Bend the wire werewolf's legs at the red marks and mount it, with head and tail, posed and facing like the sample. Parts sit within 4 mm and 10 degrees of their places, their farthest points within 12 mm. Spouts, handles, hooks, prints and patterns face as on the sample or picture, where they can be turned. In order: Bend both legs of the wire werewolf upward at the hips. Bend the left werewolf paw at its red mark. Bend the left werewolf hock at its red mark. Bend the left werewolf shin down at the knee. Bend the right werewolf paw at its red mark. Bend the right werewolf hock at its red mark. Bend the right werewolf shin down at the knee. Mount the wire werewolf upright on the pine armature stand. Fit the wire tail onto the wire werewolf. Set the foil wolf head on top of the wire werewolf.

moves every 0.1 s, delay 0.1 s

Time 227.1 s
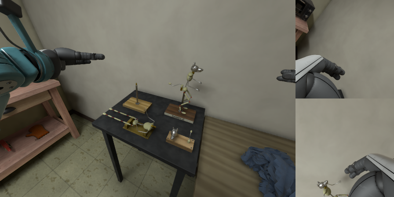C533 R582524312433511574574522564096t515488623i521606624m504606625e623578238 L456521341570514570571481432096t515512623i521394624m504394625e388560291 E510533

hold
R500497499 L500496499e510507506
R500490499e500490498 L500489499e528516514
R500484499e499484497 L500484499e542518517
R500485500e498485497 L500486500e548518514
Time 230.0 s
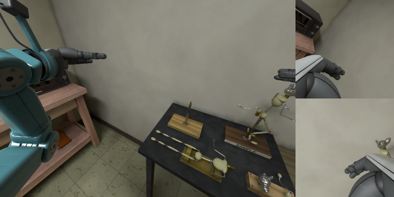C533 R582524315433511574574522564096t515488623i521606624m504606625e624578239 L456521343571514570571481432096t515512623i521394624m504394625e416577301 E510533

hold
hold
hold
hold
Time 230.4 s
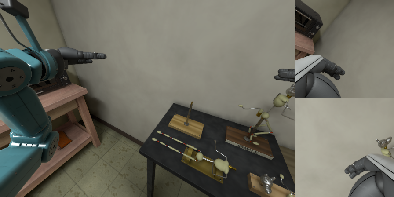C533 R582525315433511574574522564096t515488623i521606624m504606625e622578240 L456521343570514570571481432096t515512623i521394624m504394625e414577302 E510533

hold
hold
E499501
E485507
E461517
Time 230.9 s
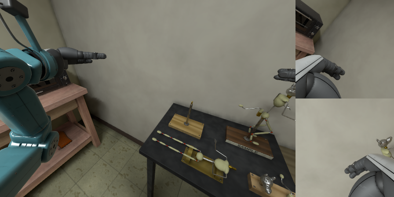C533 R582525315433511573574522564096t515488623i521606624m504606625e622578240 L456521343570514570571481432096t515512623i521394624m504394625e414577302 E510533

E440526
E438527
E456519
hold
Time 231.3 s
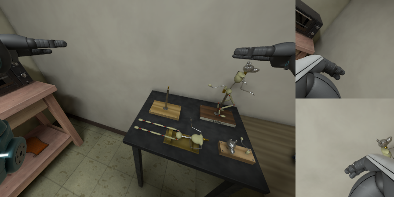C539 R560522332418511556557522579096t515488623i521606624m504606625e616576269 L431519331552514584585481450096t515512623i521394624m504394625e399575281 E497539

hold
hold
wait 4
Li499500500m500507500
Li497500500m500533494
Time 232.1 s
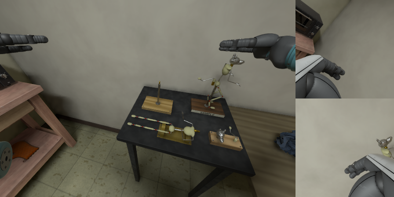C540 R555522335415511552553522582096t515488623i521606624m504606625e614575275 L425518327548514587587481455096t515512623i521394624m504394625e397574276 E494540

Li495500500m501555473
Li495500500m502550457
Lm502527461
hold
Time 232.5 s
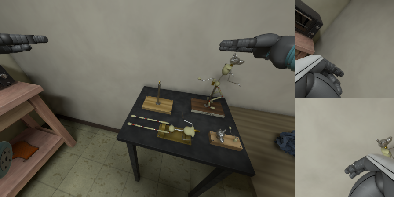C540 R555522335415511552553522582096t515488623i521606624m504606625e614575275 L425518327548514587587481455075t515512623i516395624m505448600e397574276 E494540

Lm500503492
Lm500501494
Lm500500496
hold
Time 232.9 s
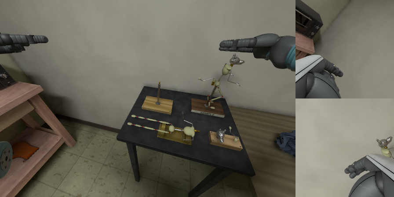C540 R555522335415511552553522582096t515488623i521606624m504606625e614575275 L425518327548514587587481455071t515512623i515395624m506457577e397574276 E494540

hold
hold
R497502505502500498500 L502506502500503501500e493505491
R493505512505500496500 L504513505500507502500e487511482
R486509523508499492500 L506522509500511504500e489522475
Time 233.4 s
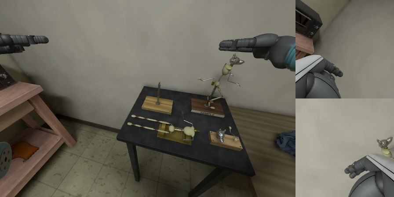C540 R554522336415511552553520582096t515488623i521606624m504606625e614576275 L426519328549514586586481453072t515512623i515395624m506457574e396575275 E494540

R480513533512499489500t500502501i500498501m500498500 L509530512500515505500t500498501i500502501e496530471
R476516537515499487500t500504501 L511534513501518506500e500533469
R473518535517499485500t500501501m500498500 L512535513501518506500t500498501i500504502e501529470
R467520524519499482500t500503501i500497501 L511534514500518506500t500496501i500502501
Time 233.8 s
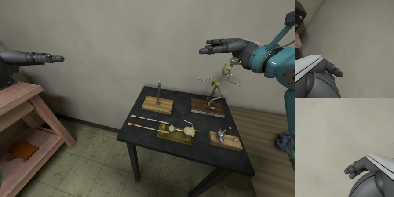C540 R548527347416515553553502585096t515489623i521605625m504605625e609580278 L430529331563517576578486439071t515512623i515395624m506457574e393586263 E494540

R462522512520498479500t500510502i500494502m500497500 L511534514500518506500t500488503i500510503m500500498
R460523504520497478500t500503500i500497500m500498500 L512534514501518506500t500496500i500504500m500500499
R461522502520495479500t500503500i500498500m500495500 L513534514501518505500t500495501i500506501
R463522501519494479500t500501499i500500499m500495500 L513534514500518506500t500489502i500512502m500500498
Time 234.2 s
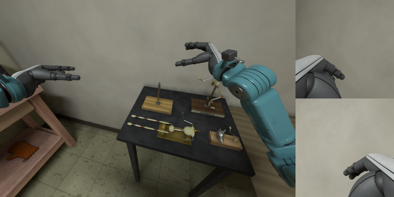C540 R531537356421524556544459580089t515497625i521599626m504602625e601587279 L436546337580524554557494418057t515503626i515404626m506457573e393594253 E494540

R465521500519493478500t500504500i500500499m500495500 L512535514500518506500t500500499i500501499m500500501
R468520499518492478500t500504500i500497498m500495500e503493504 L512534514500518506500
R470519499516491477500t500504500m500495500e507485508 L513534515501518506500t500503498i500495498
R474518500514490477500t500504500i500507498m500495500 L513534515501518506500i500502499
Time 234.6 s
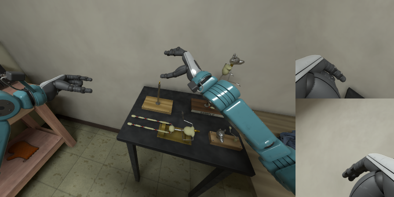C540 R516546356424534556518428567081t515499625i521594628m504596625e599588280 L442561342590531531533498406052t516500625i515408626m506457574e393595251 E494540

R480519498514488479500t500506500i500512499m500493500 L513534514500517507500t500495500i500505500
R499527491515483487500t500504500m500495500 L514534514500517507500i500505500
R515534484514479494500t500505500i500503499m500493500 L515534514501518506500t500494500i500506500
R509528485511481489500 L515534513501517506500i500505500
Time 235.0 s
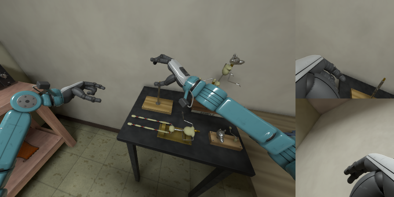C540 R508554355427543553487415551077t515505625i521603625m504590625e605581281 L447575347592539510511500401050t516498625i515410625m506457574e396594257 E494540

R492516490509486481500t500503500m500495500 L514535512501516506500t500495500i500505500
R483508494508489477500t500503500m500495500 L513534510500513505500i500505500
R483508494507490477500t500504500m500495500 L514533507500510504500t500496500i500505500
R493512497506486485500t500509500m500495500 L516534504500508504500t500492500i500505500
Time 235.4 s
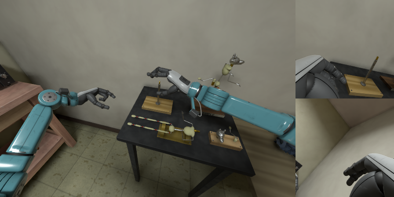C540 R508565349425551542458414530069t515508625i521600626m504584625e613564283 L453590352588545487485501401041t516493625i515417625m506457574e403592266 E494540

R504518499504479495500t500509500m500495500 L518536501500506503500t500499500i500503500
R504521500504475497500t500509500m500495500 L519537500500504502500t500491499i501511499m500500498
R498520499506476492500t500503500m500495500 L519537497t500499500i500502500m500500501
R493518497508477486500t500502500m500495500 L514530497t500496500m500500501
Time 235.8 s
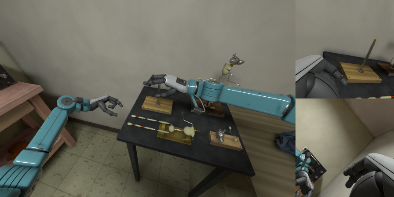C540 R506572347425561526438422506055t516518625i521600626m504576625e610552290 L461607353584549477474500403032t516487625i516424625m506457574e410594269 E494540

R493515496509478483500t499503500m500495500 L509521497m500500501
R498512495509478481500t499509500m500495500 L505511499
R505509493508478481500t500509500m500495500
R512506491508478481500t500505500m500495500
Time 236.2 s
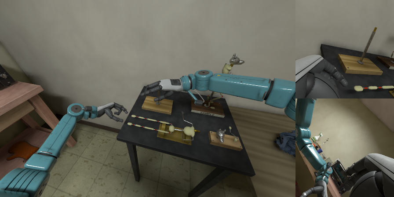C540 R504580345435575511425439473047t515523625i521600626m504570625e600543298 L466617351584550477474500404028t516483625i515424625m506457575e414597268 E494540

R516503489507478481500t500504500m500495500
R520501489506478481500t500504500m500495500
R522500488505477482500m500495500 L500500500
R525500488505476482500t500503500m500495500
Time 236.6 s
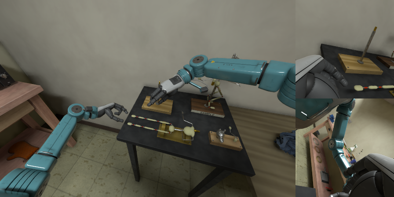C540 R512582341456590502426465443037t515530625i521600626m504564625e592534302 L466617352584550477474500404028t516483625i515424625m506457574e414597268 E494540

R526499488504476482500t500504500m500495500
R528496488503475483500t500504500m500495500
R529495489501475483500t500504500m500495500
R528497490500476485500t500505500m500495500
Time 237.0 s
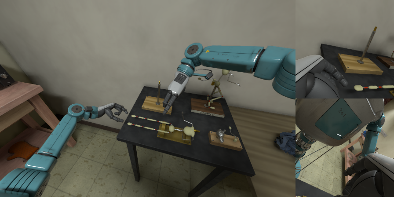C540 R525582336481598497444487418030t515534625i521600626m504558625e585527304 L466617351584550477474500404028t516483625i515424625m506457574e414597268 E494540

R525502491500478487500m500495500
R518513493500484490500t500505500m500496500
R510527496500491494500t500505500
R504536498t500506498i500499500m500497499
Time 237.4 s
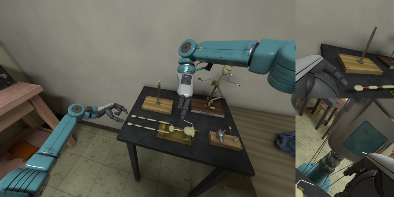C540 R536583332502600495470496405022t516539625i521600626m504552626e581525305 L466617352584550477474500404028t516483625i515424625m506457574e414597268 E494540

R501539500t500501500i500504499m500499500
R500539500500500500500t499501500i500500499
R500537500
R500530500i500497500
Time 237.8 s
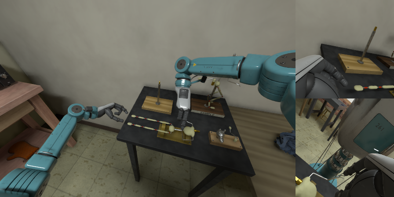C540 R537599332504600495473496404019t515542625i521601626m504550626e579533307 L466617351584550477474500404028t516483625i515424625m506457574e414597268 E494540

R500525502i498487503
R501520504i497483504
hold
Ri500492502m500498499
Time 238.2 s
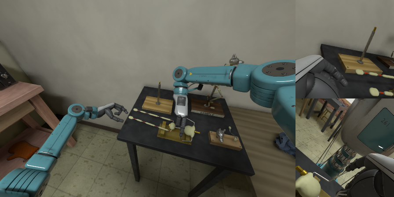C540 R537608331504600493474495404020t515544625i522606623m504551626e578538308 L466617352584550477474500403028t516483625i515424625m506457574e414597269 E494540

Rt501507497i500495501m500497498
Rt501508497i500495501
Rt501508496m500497498
Rt500507497i500496501
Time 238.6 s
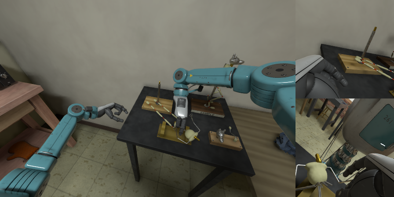C540 R537609332504600495473496404010t516547623i521594626m504550625e579538308 L466617352584550477474500404028t516483625i515424625m506457574e414597268 E494540

hold
Rt499499500i500501500m500499499 L501500500
Rt498495502i500505499m500501500
hold
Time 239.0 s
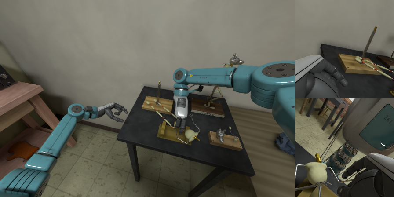C540 R537609332504600495473496404004t517551621i521590627m504549624e579538308 L466617352584550477474500403028t516483625i515424625m506457574e414597268 E494540

Rm500500501
hold
hold
hold
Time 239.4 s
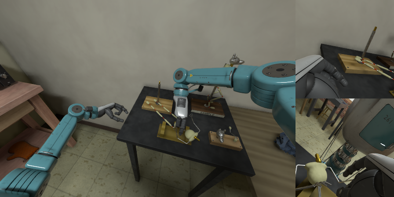C540 R537609332504600495473496404009t516548623i521595626m504548625e579538308 L466617352584550477474500404028t516483625i515424625m506457574e414597268 E494540

Rm500501500
hold
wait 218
R500497500500502500500
R501493500500504499500
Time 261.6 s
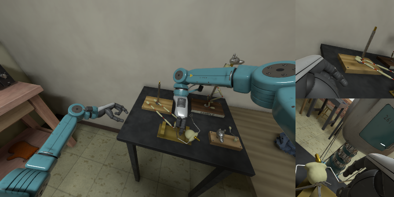C540 R537609332504600495473496404009t516548623i521595626m504549625e579538308 L466617352584550477474500404028t516483625i515424625m506457574e414597268 E494540

R502491500500505499500
R502490501500507499500
R502490501500508499500
R503491500500509500500i500499500
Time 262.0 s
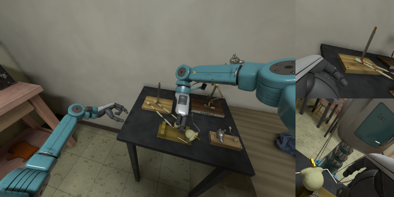C540 R538605332505600495464497407009t516548623i521595626m504548625e581536307 L466617352584550477474500404028t516483625i515424625m506457574e414597268 E494540

R503492500500510500500t499494501i500493501m500505500
R503492501500510499500t499485502i500480501m500509501
R503493501500511499500t499481502i500474500m500514501e509493496
R504494500500512499500t499484501i500480499m500514501e511493495
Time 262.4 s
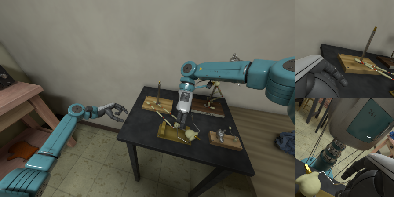C540 R539601332505600494451497413014t516539624i521582627m504555625e585534305 L466617352584550477474500404028t516483625i515424625m506457574e414597268 E494540

R505493500500513499500m500509500e512492494
R504494500500514499500i500496499e513493493 L500500500
R504494501500515498500t500499500e513495493
R505495501500516498500
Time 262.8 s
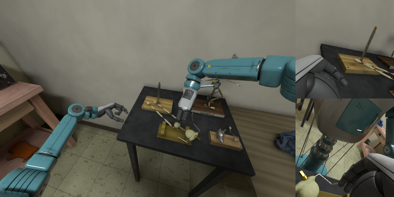C540 R541599332505600493437498423024t515527625i521567626m504566625e590531303 L466617352584550477474500404028t516483625i515424625m506457574e414597268 E494540

R505495501500516499500
R505497500500514499500
R503498500500508499500
hold
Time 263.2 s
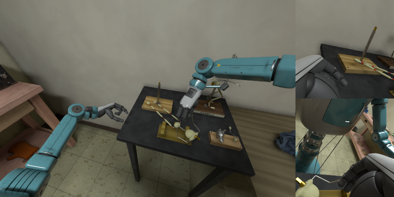C540 R543597332506599492420500440024t515527625i521566625m504566625e596529299 L466617352584550477474500404028t516483625i515424625m506457574e414597268 E494540

hold
hold
R498509500500500498500t500502500
R497518500500500496500t501507498i500497499m500498499
R497527500501499494500t500503500i500498500m500498500
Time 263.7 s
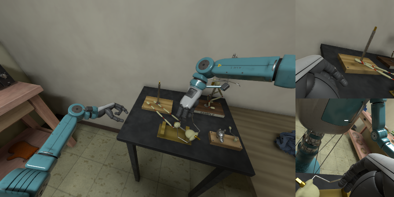C540 R543598332507599492419501441024t515528625i521566625m504566625e596529300 L466617352584550477474500404028t516483625i515424625m506457574e414597268 E494540

R498534500501499494500t500504499i500498500m500499500
R500535501t501510497i500494498m500497499
R502531501500500499500t500499500i500501500m500500501
R502524500t500504499i500497499m500498499
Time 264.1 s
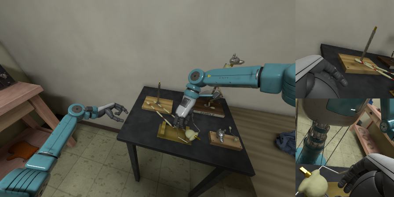C540 R543611333515599493420507440014t516535623i521562624m504564625e592535302 L466617352584550477474500404028t516483625i515424625m506457574e414597268 E494540

R501518500t499494502i500503502m500500501
R501510500t500499501i500501501m500499500
Rt500505498i500497499m500497499
Rt500497501i500499500m500499500
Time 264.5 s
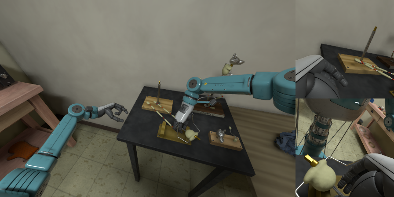C540 R543619333515599492420507440014t515534623i521563625m504563625e591539303 L466617352584550477474500403028t516483625i515424625m506457574e414597268 E494540

Rt500499501i500499500m500498500
Rt500496501i500498501m500497501
Ri500496500m500496500
Rt500498500i500496500m500495500
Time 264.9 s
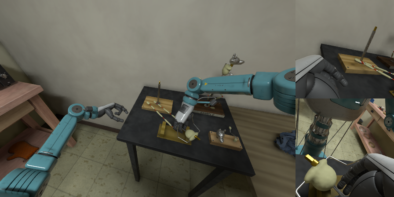C540 R543619333515599493420508440012t515533624i521560625m504560625e591539303 L466617352584550477474500403028t516483625i515424625m506457574e414597268 E494540

Ri500495500m500495500
Ri500496500m500495500
Ri500495500m500495500
Ri500495500m500496500
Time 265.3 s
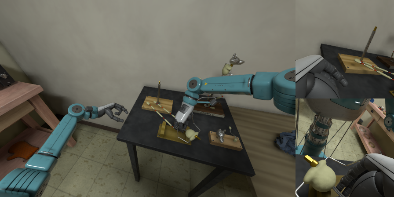C540 R543619333515599493420507440009t515531624i521555625m504555625e591539303 L466617352584550477474500404028t516483625i515424625m506457574e414597268 E494540

Rt501509498i500495498m500497498
Rt502518494i499491495m500495496
R500499501t502519494i499492495
R500496500i499491496m501494498
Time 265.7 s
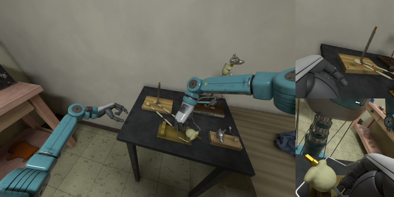C540 R543619333515599493420508440000t515536623i521551624m504551624e591539303 L466617352584550477474500404028t516483625i515424625m506457574e414597268 E494540

R499493500i499491496m501494498
R500490500t501515495i499490496
R500489500t501516495i499489496m500493497
R500489500t502518493i499489495m500493496
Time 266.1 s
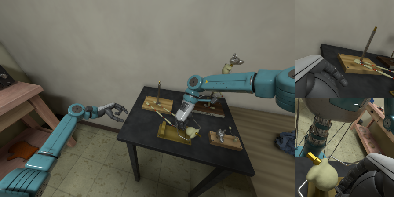C540 R543616333515599493420508440000t515537623i520550624m504551625e591538303 L466617352584550477474500404028t516483625i515424625m506457574e414597268 E494540

R500490500t502520492i499487494m500492495
R500493500t503521491i500487493m501491495
Rt503521492i501486494
Rt503521492
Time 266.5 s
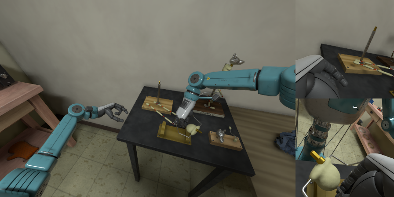C540 R543612333515599493420508440000t514538623i519549623m504550624e592536302 L466617352584550477474500404028t516483625i515424625m506457574e414597268 E494540

Ri499488495
hold
R498501499500495501500i498487494m500492497
R497501499500490502500i502485493
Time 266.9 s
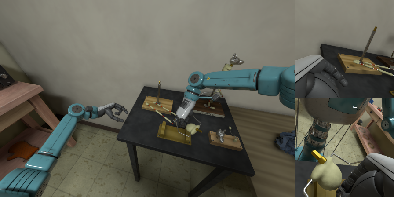C540 R543613333515599493421507440000t514540622i517548624m505548624e592536302 L466617352584550477474500404028t516483625i515424625m506457574e414597268 E494540

R497501499499488503500
R497500499499488503500
R497500498499487503500t503520491e491502504
R497501498499487503500
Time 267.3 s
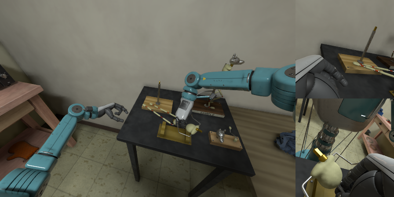C540 R542613332512599494430504428000t515540623i521548624m505547624e589537304 L466617352584550477474500404028t516483625i515424625m506457574e414597268 E494540

R497501499499487503500
R497501499499487504500
R497501498499487503500
R497501498500487503500
